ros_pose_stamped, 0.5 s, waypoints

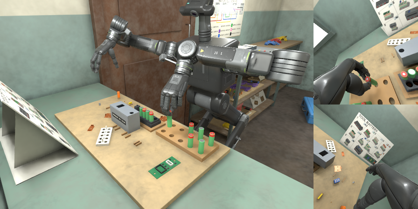R 488 -268 211, 0 0 -100, 100 0 0, 96, tips 15 -12 123, 21 106 124, 4 106 125, -13 107 122, -28 104 102. L 487 171 135, 0 0 -100, -97 -24 0, 11, tips 15 -33 124, 23 -60 126, 7 -58 125, -10 -40 59, -22 -41 53. Base. Camera 952 608 468, -61 -67 -43, -74 68 -1
right_pose: {position: {x: 0.4875, y: -0.2681, z: 0.2113}, orientation: {x: -0.707, y: -0.707, z: 0.001, w: 0.000}}
right_gripper: {position: 0.0960}
right_thumb: {thumb_x: 0.0150, thumb_y: -0.0120, thumb_z: 0.1231}
right_index: {index_x: 0.0211, index_y: 0.1056, index_z: 0.1242}
right_middle: {middle_x: 0.0040, middle_y: 0.1063, middle_z: 0.1253}
right_ring: {ring_x: -0.0125, ring_y: 0.1067, ring_z: 0.1216}
right_little: {little_x: -0.0281, little_y: 0.1044, little_z: 0.1022}
left_pose: {position: {x: 0.4872, y: 0.1707, z: 0.1351}, orientation: {x: 0.786, y: -0.618, z: 0.000, w: 0.001}}
left_gripper: {position: 0.0109}
left_thumb: {thumb_x: 0.0150, thumb_y: -0.0331, thumb_z: 0.1242}
left_index: {index_x: 0.0234, index_y: -0.0605, index_z: 0.1257}
left_middle: {middle_x: 0.0067, middle_y: -0.0575, middle_z: 0.1247}
left_ring: {ring_x: -0.0100, ring_y: -0.0405, ring_z: 0.0588}
left_little: {little_x: -0.0215, little_y: -0.0406, little_z: 0.0532}
base: {forward: 0.0000, left: 0.0000, turn_left: 0.000}

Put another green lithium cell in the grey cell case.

right_pose: {position: {x: 0.4880, y: -0.2692, z: 0.2106}, orientation: {x: -0.707, y: -0.707, z: 0.001, w: 0.001}}
right_thumb: {thumb_x: 0.0149, thumb_y: -0.0120, thumb_z: 0.1231}
left_pose: {position: {x: 0.4850, y: 0.0515, z: 0.1715}, orientation: {x: 0.710, y: -0.704, z: -0.001, w: 0.000}}
left_gripper: {position: 0.0000}
left_thumb: {thumb_x: 0.0160, thumb_y: -0.0421, thumb_z: 0.1221}
left_index: {index_x: 0.0226, index_y: -0.0559, index_z: 0.1244}
left_middle: {middle_x: 0.0065, middle_y: -0.0544, middle_z: 0.1232}
left_ring: {ring_x: -0.0100, ring_y: -0.0411, ring_z: 0.0566}
left_little: {little_x: -0.0215, little_y: -0.0416, little_z: 0.0512}
base: {forward: -0.0001, left: 0.0000, turn_left: 0.000}
